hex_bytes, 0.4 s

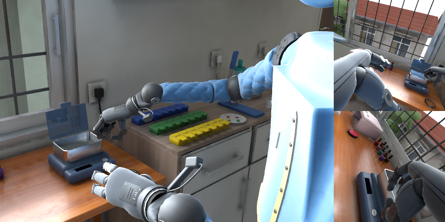R -177 531 1100, -24 97 11, -97 -23 -8, 6, tips 18 30 106, 25 60 107, 6 44 74, -13 40 66. L -59 407 650, 0 51 86, 96 26 -15, 96, tips 17 13 122, 29 -106 123, 6 -107 125, -18 -107 121. Camera 1381, 1 36 93, 100 -4 0

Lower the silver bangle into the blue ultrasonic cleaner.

9665A0AA49F2870626E537FA7DD81680583B81E8007FD81180080080F800800800800800800000800800800800800800800800800800800800
